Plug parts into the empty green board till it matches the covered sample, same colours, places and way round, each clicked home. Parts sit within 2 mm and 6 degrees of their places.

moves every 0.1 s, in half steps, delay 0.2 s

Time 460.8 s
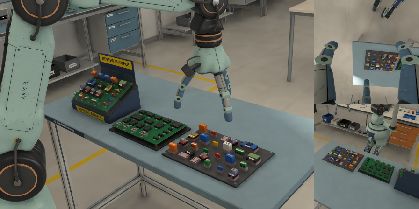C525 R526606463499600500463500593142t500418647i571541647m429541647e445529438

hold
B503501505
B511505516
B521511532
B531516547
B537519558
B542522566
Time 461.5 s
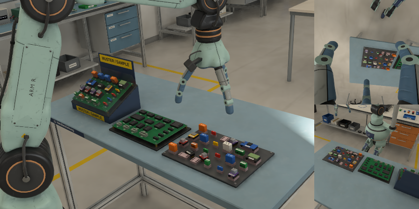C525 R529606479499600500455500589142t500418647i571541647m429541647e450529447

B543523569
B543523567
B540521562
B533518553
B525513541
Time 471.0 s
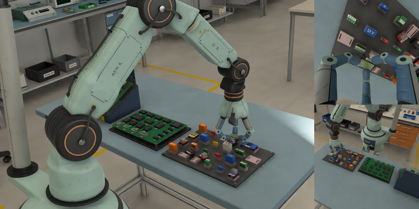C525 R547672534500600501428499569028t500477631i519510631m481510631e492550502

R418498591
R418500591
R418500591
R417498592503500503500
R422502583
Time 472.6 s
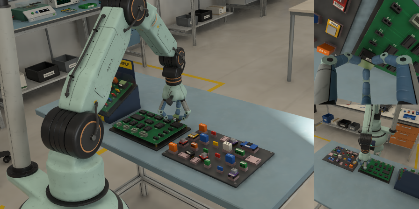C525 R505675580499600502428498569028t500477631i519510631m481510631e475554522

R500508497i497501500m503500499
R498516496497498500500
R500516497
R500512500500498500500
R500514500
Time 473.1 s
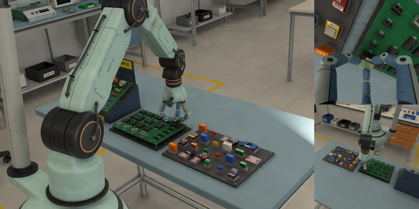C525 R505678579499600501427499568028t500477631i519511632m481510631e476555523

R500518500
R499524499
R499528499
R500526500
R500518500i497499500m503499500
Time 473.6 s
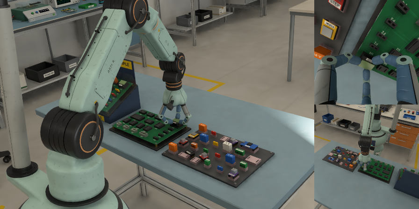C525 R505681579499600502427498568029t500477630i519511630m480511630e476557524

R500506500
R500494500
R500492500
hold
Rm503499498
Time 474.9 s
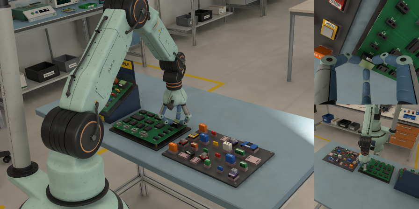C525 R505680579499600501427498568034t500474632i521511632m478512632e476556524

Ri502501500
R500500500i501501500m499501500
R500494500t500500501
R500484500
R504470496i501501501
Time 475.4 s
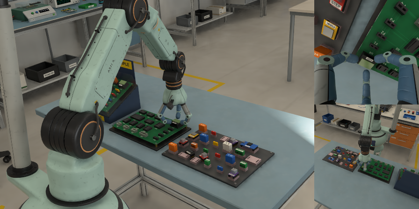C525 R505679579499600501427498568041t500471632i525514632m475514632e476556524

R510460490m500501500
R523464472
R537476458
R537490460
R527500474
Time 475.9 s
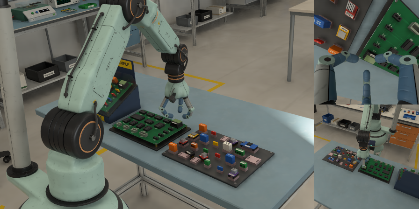C525 R510671574499600501427498568042t500471633i525515633m475515632e476550517

R515502487
hold
hold
hold
Rt500498502i502501502m498501503
Rt500487510i511507510m488507510
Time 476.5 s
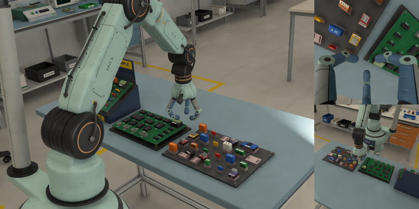C525 R514670570499600501427498568042t500471633i525515633m475515632e478550516

Rt500471515i528516515m472516516
Rt500460511i536521511m463521511
Rt500463503i532518503m468518503
Ri519511498m481511498
Rt500489498i509505498
hold
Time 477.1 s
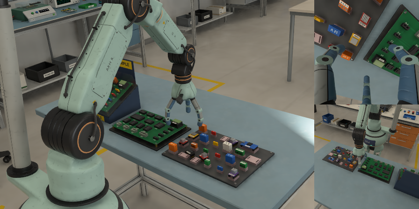C525 R514671570499600501427498568135t500425648i566538648m434538648e478550516

hold
hold
R501494499500502500500t500513501i489494500m510494500
R503486494500506500500
R514486483500520500500t500511500i490494500m509494500
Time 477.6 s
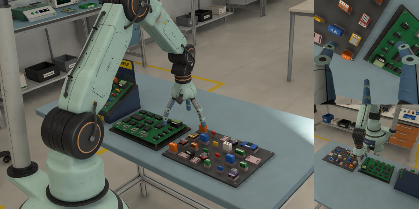C525 R514670570499600501427498568142t500418646i571541647m430540647e477550516

R527492471500538500500t500506499i491494499m509495499
R541498456499556501500t500505500i490494500m510495500
R552500444499570501500t500505500i490494500m510494500
R557500439499578501500t500506500i489494500m510494500
R560500436500582500500t500507500i489494500m510494500
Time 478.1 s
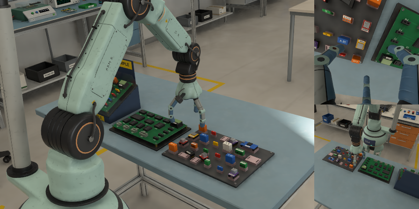C525 R520668562499600501454498589108t500435647i552530646m447531647e480548511

R558500434499582499500t500508500i489494500m510494500
R558500434497584500500t500509500i490494500m510494500
R560500436499584501500t500509500i490494500m510494500
R560500436500584500500t500509500i490494500m511494500
R561500434500584500500t500511500i490494500m511494500
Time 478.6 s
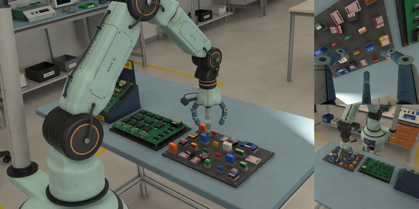C525 R536668545499600501530499595076t500447647i536521647m462521647e487547503

R557500436500582500500t500512500i489494500m511494500
R554500439497576500500t500512500i489494500m511494500
R549500444497568500500t500513500i495497500m505497500
R537506460500552500500t500513500i496497500m505497500
R525512474500536500500t500510500i499499500m501499500
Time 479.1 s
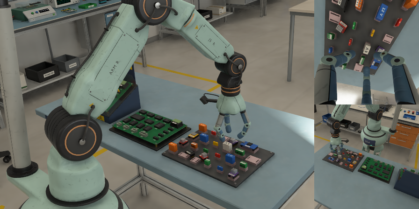C525 R552668527499600501587500549040t500465647i521512647m478513647e494549496

R512514487499518499500t500503498i493496497m508495497
R504516496t500504500i499500500m501499500
Rt500505499i495497498m505497498
Rt500510496i490494495m510495495
Rt500501500i502501501m498501501
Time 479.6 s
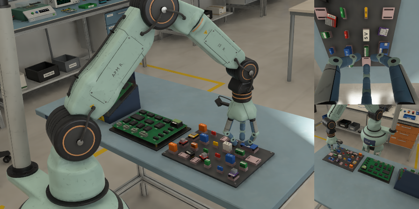C525 R556671522499600501596500527025t500477646i517510646m484509646e497551496

hold
hold
R500514500
R500528500
R501536501497500500500
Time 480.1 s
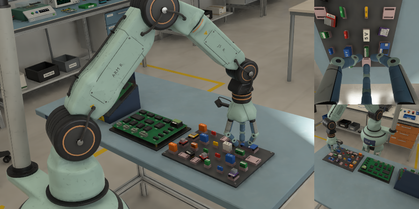C525 R556671522500600501596500528024t500480646i518510646m483510647e497552496

R499534501
R499524501
R500516500
hold
hold
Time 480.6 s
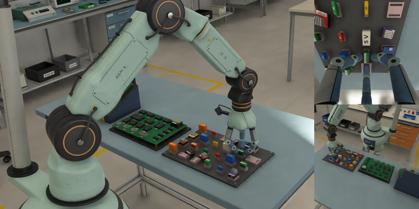C525 R556679523499600499596501528025t500480646i518510647m482510647e501556498

hold
hold
Rt500504500i496498500m505498500
hold
Rt500504500i495498500m505497500
Rt500504500i495497500m505497500
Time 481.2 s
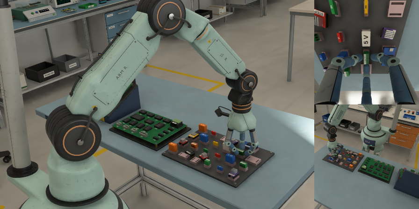C525 R556680523500600499596501528019t500483646i516509647m485509647e501556498

Rt500504500i496497500m505497500
Rt500499500i498498500m501499499
Rt500505497i492496495m509495495
R500502500t500512494i485491491m516491490
Rt500517491i480489486m521488486
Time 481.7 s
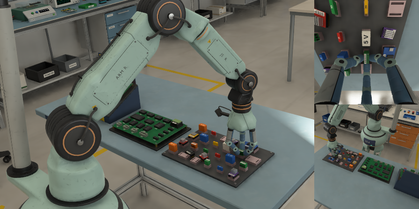C525 R556680523500600499596501528013t500484646i512507647m488507647e501556498

hold
R500496500t500510495i487492492m513492492
R500488500
R500474500
R497460500
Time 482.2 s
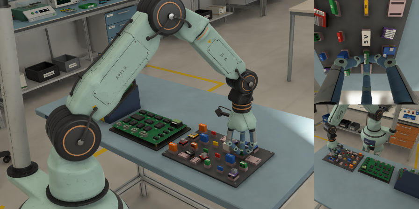C525 R556679522500600499596501528010t500486646i511507646m489506646e500555498

R490456505
R475462512
R453474524
R428488537501500501500
R408496549
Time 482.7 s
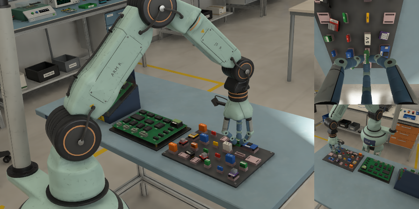C525 R551669525500600499596500528010t500486646i511507646m489506646e493548497

R396500553
R390500556i488492492
R389500558t500512494i486490491m515491491
R389500558502500504500t500513493i484489489m517490489
R390500556t500515492i482488488m518489488
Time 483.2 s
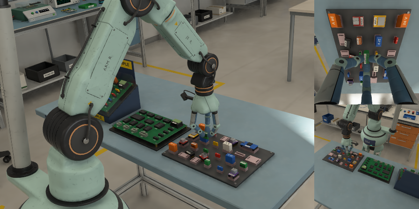C525 R523669540500600499596500528010t500486646i511506646m490506646e479542501

R389500558
R389500558
R389500558503500503500
R390500556
R403504549
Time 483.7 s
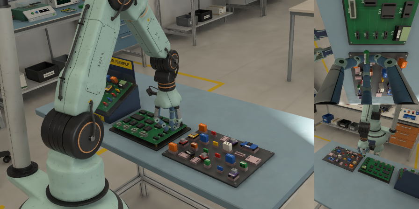C525 R493669555499600500596501528009t500486646i511506646m490506646e467539506

R425512539
R449518529
R471520517t500512493i485490490m515491490
R489514506t500511495i487491492m513492492
Rt500510495i488492492m512492493
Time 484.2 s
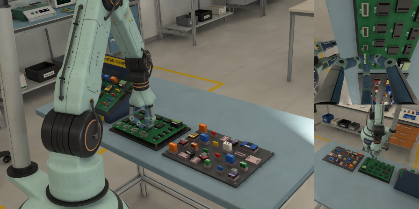C525 R475672564499600501596501528010t500486646i511506646m490506646e461541513

R500502500501498501500
R500500500
hold
hold
R501504499500502503500
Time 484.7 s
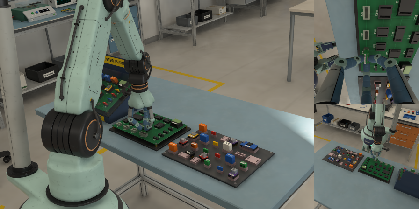C525 R475673564498600501596502528010t500486646i511506646m490506646e461541513

R503508497500502506500
R503510497
R500510500
R499516499
R500522500
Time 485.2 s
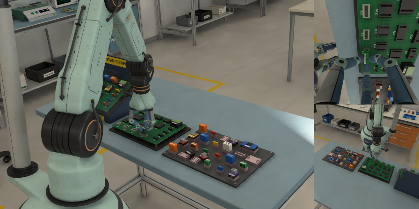C525 R475675564495600501596504528010t500486646i511506646m490506646e462542514

R499524501t500511495i488490493m514491492
R499522501i488491493m512492493
R499520501t500512494i487490492m514491491
Rt500513493i483491490m517491489
R499506501t500514493i481490489m518490489
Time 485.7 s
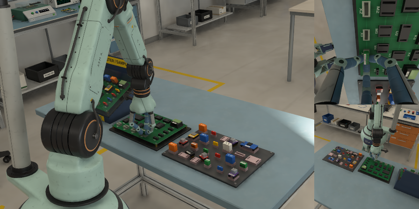C525 R475678564496600502596504528009t500486645i511506645m490505645e463543516

R499494501m518490489
R499494501
Ri482489488m519489488
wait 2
Rt500508496i490494494m510494494
Rt500501500i499500500m501500500
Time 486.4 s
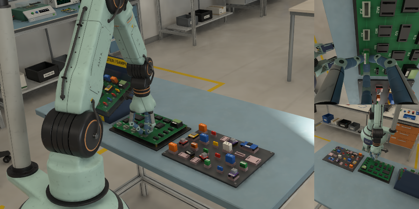C525 R475677564496600501596504528009t500486646i511506646m490506646e463543515

R499496501t500498500i502501500m498501500
Rt500496500i503502500m497502500
Rt500496499i504502499m497502499
hold
Rt500499500i503501500m497502500
Rt500499501i502501501m497502501
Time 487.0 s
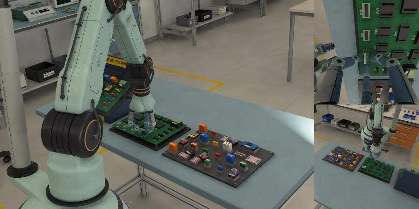C525 R475676564496600501596504528019t500481646i515509645m486508646e463543515

R500496500i502501501m497502501
R500490500
R506480497t500499500
R515470490499500499500
R533472479
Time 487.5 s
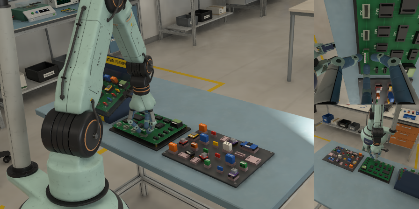C525 R475674564496600502596504528024t500480647i517510646m483510646e462542514

R557484468499500499500
R579494456499500499500
R593498447498500496500
R600500443
R604500441498500496500
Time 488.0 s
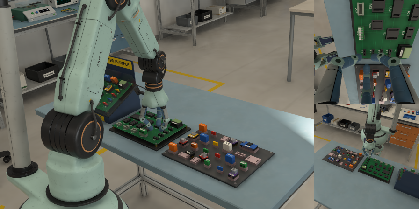C525 R492670554497600501596503528025t500479646i518510646m483510646e467539506

R600502445
R587504450498498496500
R567506461
R543510477497500497500
R522512488
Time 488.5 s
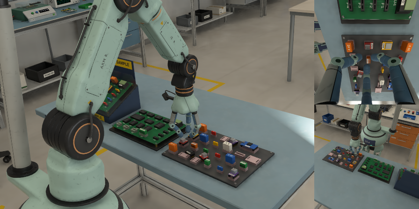C525 R516671540499600501596501528025t500479646i518510646m482510646e477541502

hold
hold
hold
hold
hold
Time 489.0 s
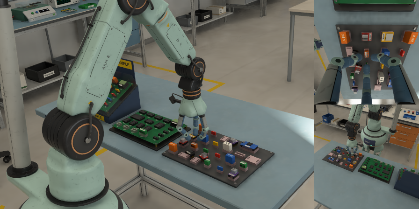C525 R519672539499600499596501528025t500479646i518510646m482510646e479542502

R500512500
R500524500500500497500
R500530503
R499530501
R500522500
R500514500
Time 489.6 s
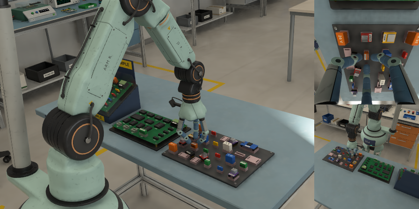C525 R519677539501600499596500528025t500479646i518510646m483510646e481545505

hold
R500502500
hold
hold
Rt500505500i496498500m504497500
hold
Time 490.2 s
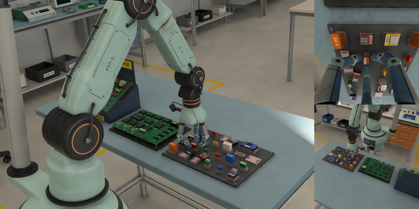C525 R519680539501600499596499528025t500479646i518510646m482510646e482546506

Rt500505500i496497500m504497500
Rt500505500i496497500m505498500
Rt500505500i496497500m505498500
Rt500501499i499499499m502499499
Rt500506496i492495495m508495495
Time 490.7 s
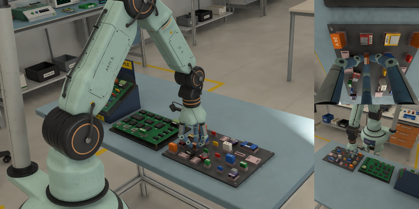C525 R519680539501600499596499528014t500485647i513508647m487508647e482546506

Rt500512493i484491490m516491490
Rt500516492i480489487m520488487
Rm519489488
R500496500m518489488
R500488500
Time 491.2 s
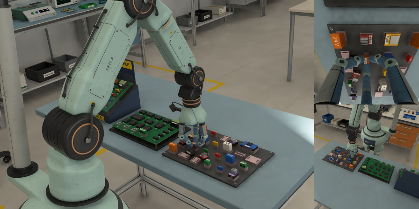C525 R519680539501600499596500528010t500487646i511507646m489506646e482546506

R493474504i482489488
R483460512
R464454524
R442458539501500501500
R421470552
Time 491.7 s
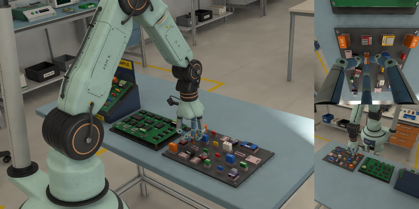C525 R515672542501600499596499528010t500487646i511507646m489506646e477541503

R407484564500500503500
R399494570
R395500572503500503500
R394502573
R395500572503500503500
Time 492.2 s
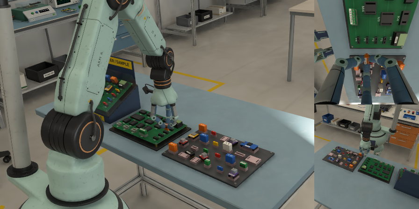C525 R490668559500600500596500528010t500487646i511507646m489506646e465539508

R396502570
R401502569502500504500
R412510560
R428520551503500503500
R450526536
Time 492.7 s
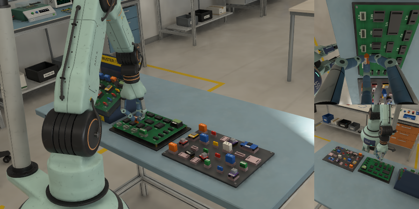C525 R464668577499600501596501528010t500487646i511507646m489506646e456543517

R474524519
R490516507i482488488
hold
hold
R500500500
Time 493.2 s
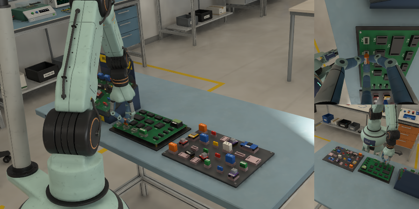C525 R456673582498600501596501528010t500487646i511507646m489506646e453546523

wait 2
R499504499
R499506499500500497500
R500508500
R500510500
R500516500
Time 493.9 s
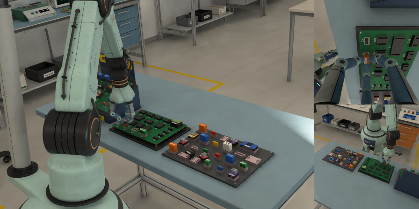C525 R456675582500600502596500528010t500487646i511507646m489506646e453547523

R500520500
R500522500
R500522500
R500524500
R500518500
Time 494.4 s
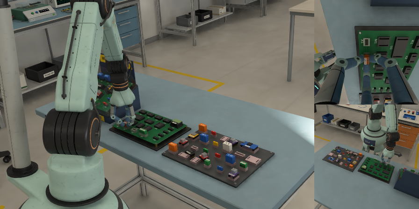C525 R456677582500600502596500528009t500487646i511507645m490506645e453548525

R500508500
R499496501
R499496501
hold
hold
Rt500508497i490494495m510495495
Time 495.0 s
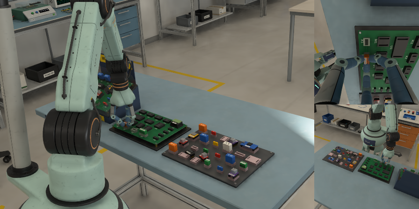C525 R456677582500600501596500528010t500487646i511507646m489506645e453548525

Rt500499500i499500500m501500500
Rt500498500i502501500m498501500
R500498500t500496499i503502499m497502499
Rm498501499
hold
Rt500499501i501500501m498501501
Rt500499501i502500501m498501501
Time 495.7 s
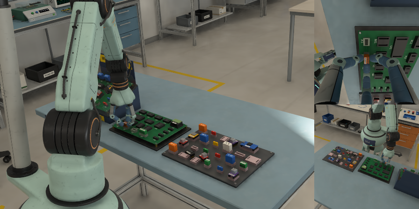C525 R456677582500600502596500528018t500482646i515509645m486508645e453548524

R500498500m498501501
R500490500t500499500
R506478497
R517468491500502500500i501501500
R539470479499508501500
R564482467497512500500
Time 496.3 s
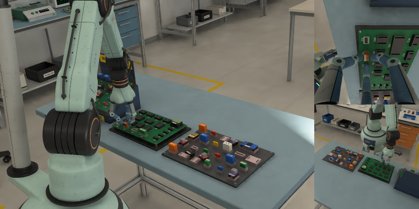C525 R458672581500600502596500527022t500481646i516509646m484509646e453545521

R588492456499516499500
R603498448500518500500
R610500444500520500500
R613500444499522499500
R613500444497522497500
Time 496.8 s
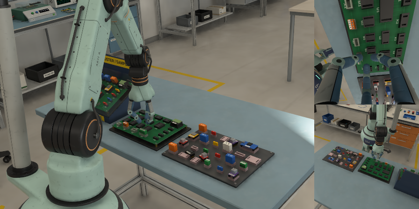C525 R481670569499600501599501512022t500481646i517510646m484509646e463542513

R614500442497520497500
R611500442499520499500
R611500442499522499500
R611500442499522499500
R610502444499520499500
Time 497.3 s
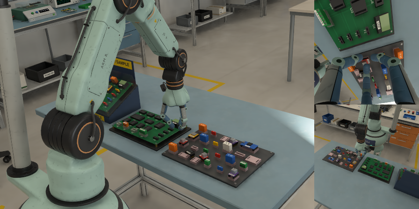C525 R512670553499600501600501492022t500481646i517510646m484509646e475543507

R597502451497518497500
R578504460497514497500
R551508474499510499500
R526512486
R511512494
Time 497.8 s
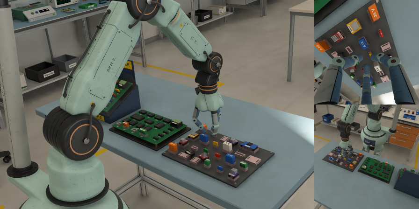C525 R535671541499600500597501477022t500481646i517510646m484509646e486547503

R503506500
hold
hold
hold
hold
R500514500500502500500
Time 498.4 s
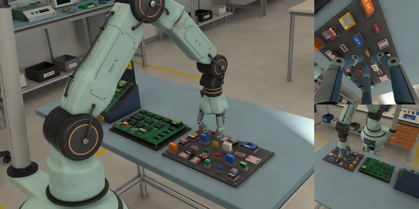C525 R537672540500600499597500477022t500481646i517510646m484509646e488548504

R501528499
R501536499
R500534500
R500526500
R500516500
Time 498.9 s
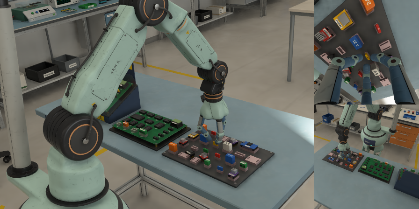C525 R537679540500600499597500476022t500481646i517510646m484509646e490551506

hold
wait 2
R500502500
R500504500
hold
hold
